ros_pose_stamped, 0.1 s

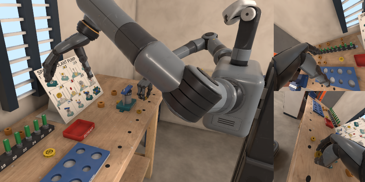R 501 -161 61, 0 1 -100, 33 94 1, 21, tips 16 26 123, 25 64 125, 6 64 125, -13 42 57. L 515 417 372, 0 0 -100, -79 -61 0, 96, tips 17 13 122, 29 -106 123, 6 -107 125, -18 -107 121. Base. Camera 73 859 588, 39 -83 -41, -89 -45 5
right_pose: {position: {x: 0.5006, y: -0.1606, z: 0.0608}, orientation: {x: -0.169, y: -0.986, z: -0.004, w: 0.002}}
right_gripper: {position: 0.0212}
right_thumb: {thumb_x: 0.0158, thumb_y: 0.0262, thumb_z: 0.1232}
right_index: {index_x: 0.0250, index_y: 0.0640, index_z: 0.1249}
right_middle: {middle_x: 0.0056, middle_y: 0.0638, middle_z: 0.1245}
right_ring: {ring_x: -0.0135, ring_y: 0.0420, ring_z: 0.0568}
left_pose: {position: {x: 0.5149, y: 0.4171, z: 0.3724}, orientation: {x: 0.898, y: -0.439, z: 0.001, w: 0.002}}
left_gripper: {position: 0.0960}
left_thumb: {thumb_x: 0.0169, thumb_y: 0.0126, thumb_z: 0.1220}
left_index: {index_x: 0.0291, index_y: -0.1060, index_z: 0.1235}
left_middle: {middle_x: 0.0056, middle_y: -0.1069, middle_z: 0.1246}
left_ring: {ring_x: -0.0180, ring_y: -0.1070, ring_z: 0.1210}
base: {forward: 0.0000, left: 0.0000, turn_left: 0.000}

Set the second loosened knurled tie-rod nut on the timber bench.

right_pose: {position: {x: 0.4993, y: -0.1608, z: 0.0287}, orientation: {x: -0.144, y: -0.990, z: -0.004, w: 0.002}}
right_gripper: {position: 0.0063}
right_thumb: {thumb_x: 0.0178, thumb_y: 0.0449, thumb_z: 0.1182}
right_index: {index_x: 0.0241, index_y: 0.0532, index_z: 0.1217}
right_middle: {middle_x: 0.0056, middle_y: 0.0557, middle_z: 0.1215}
right_ring: {ring_x: -0.0133, ring_y: 0.0413, ring_z: 0.0574}
left_pose: {position: {x: 0.5146, y: 0.4165, z: 0.3721}, orientation: {x: 0.898, y: -0.439, z: 0.001, w: 0.002}}
base: {forward: -0.0001, left: 0.0000, turn_left: 0.000}
